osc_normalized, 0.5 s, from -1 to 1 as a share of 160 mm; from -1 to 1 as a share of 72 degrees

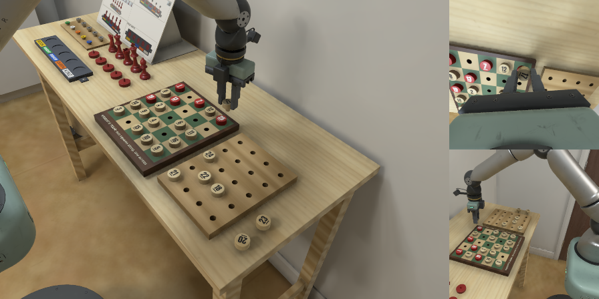R 639 -27 81, 0 0 -100, 27 -96 0, 27. Camera 159 -577 588, 48 56 -68, 78 -63 4

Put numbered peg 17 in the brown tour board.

[-0.186, 0.148, -0.001, -0.003, -0.001, 0.648, 1.00]
